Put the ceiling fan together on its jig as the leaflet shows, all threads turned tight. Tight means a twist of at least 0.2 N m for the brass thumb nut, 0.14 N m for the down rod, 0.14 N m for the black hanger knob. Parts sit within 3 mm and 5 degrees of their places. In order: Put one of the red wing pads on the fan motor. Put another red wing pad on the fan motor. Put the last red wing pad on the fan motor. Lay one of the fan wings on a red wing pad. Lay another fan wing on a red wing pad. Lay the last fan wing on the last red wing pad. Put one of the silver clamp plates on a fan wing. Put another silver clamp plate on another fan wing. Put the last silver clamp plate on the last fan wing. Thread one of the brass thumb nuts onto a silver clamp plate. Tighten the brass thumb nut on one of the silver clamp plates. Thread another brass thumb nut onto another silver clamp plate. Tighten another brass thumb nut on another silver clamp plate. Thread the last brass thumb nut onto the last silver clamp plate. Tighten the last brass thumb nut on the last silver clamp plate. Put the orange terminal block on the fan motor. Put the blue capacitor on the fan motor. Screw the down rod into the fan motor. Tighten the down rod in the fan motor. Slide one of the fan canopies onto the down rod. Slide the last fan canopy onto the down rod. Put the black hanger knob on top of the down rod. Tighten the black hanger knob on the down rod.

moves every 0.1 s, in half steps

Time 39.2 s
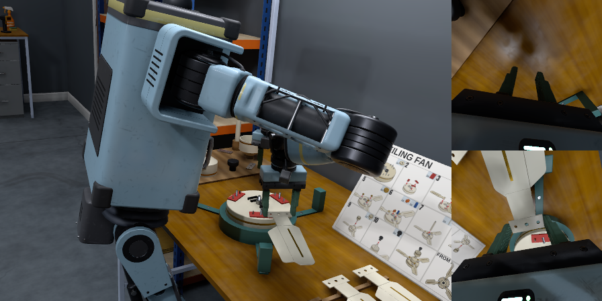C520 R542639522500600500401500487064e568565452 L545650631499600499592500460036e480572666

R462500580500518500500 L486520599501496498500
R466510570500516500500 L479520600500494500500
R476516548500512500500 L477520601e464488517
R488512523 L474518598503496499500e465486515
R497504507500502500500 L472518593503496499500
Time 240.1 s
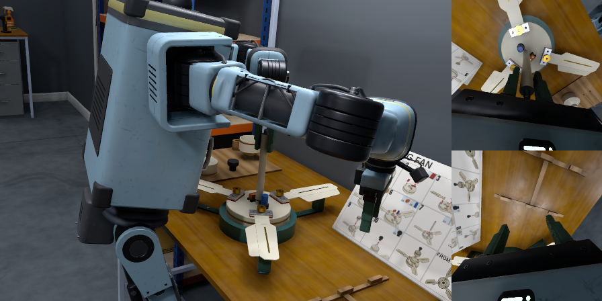C520 R586620478500600500451500413074e547546415 L534607557500600502411499546021e521554632

L500502500499552502500e500490500
L500500500499602502500
L500500500501612503500
L500500500501612503500
L503500499501614503500
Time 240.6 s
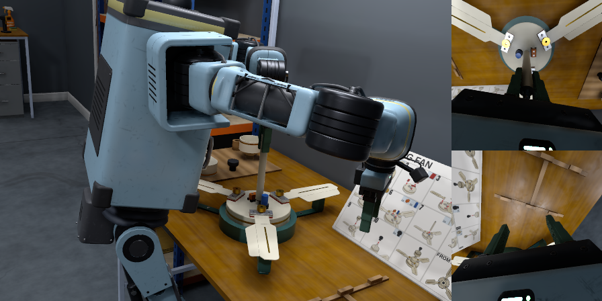C520 R586620478500600500451500413074e547546415 L534607558500600501485499599020e521552632

L501500498501614503500
L501500498501614503500e503488497
L501502498501614503500
L502502496501614503500
L502502496501612503500
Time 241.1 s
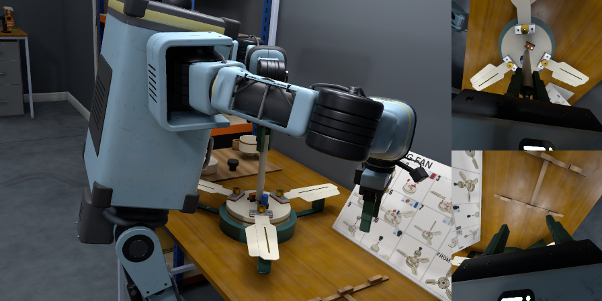C520 R586620478500600500451500413074e547546415 L535608558500600501579499561020e521550633

L500502496501614503500
L500502496501614503500e503488493
L500502496501614503500
L498502495501614503500
L498502495501614503500
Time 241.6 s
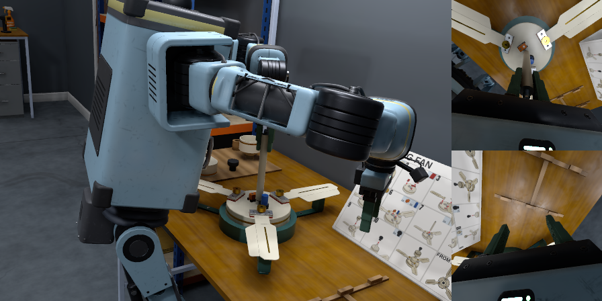C520 R586620478500600500451500413074e547546415 L535608558500600501592500460020e521548633

L498502495501614503500
L497502497501614503500
L495502496501614503500e503490493
L495502496501612503500
L495502496501614503500
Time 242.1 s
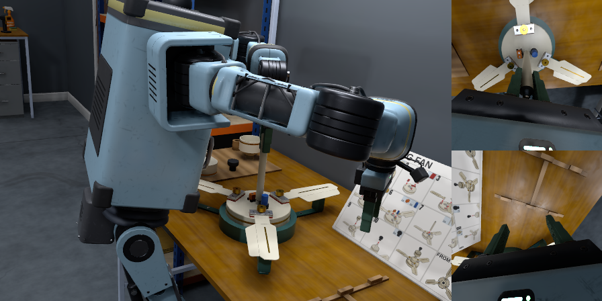C520 R586620478500600500451500413074e547545415 L535608558500600501509501400020e521547633

L495502498501614503500
L495502498501614503500
L496502498501614503500
L496502500501614503500e502490495
L496502500501584503500
